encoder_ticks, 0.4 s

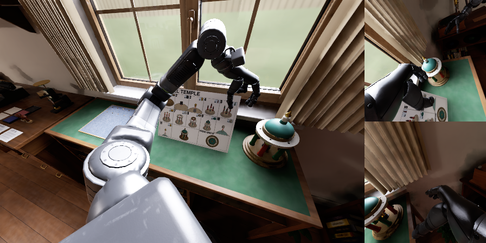R joints 70 50 -63 78 -78 41 -146, 628 -197 198, 1 80 -60, 100 -4 -4, 96, tips 15 -12 123, 21 106 124, 4 106 125, -13 107 122, -28 104 102. L joints 71 56 -27 117 84 -97 27, 428 236 333, -1 -11 -99, -90 44 -4, 50, tips 15 -14 124, 24 -79 125, 6 -79 125, -10 -41 66, -21 -39 60. Torso joints 267. Base. Head 54 41. Camera 73 68 583, 41 61 -68, 80 -59 -5
2844,2617,1337,2940,1165,2517,388,96,15,-12,123,21,106,124,4,106,125,-13,107,122,-28,104,102,2855,2680,1738,3383,2999,942,2350,50,15,-14,124,24,-79,125,6,-79,125,-10,-41,66,-21,-39,60,267,0,0,2048,2659,2513

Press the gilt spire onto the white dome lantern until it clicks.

done
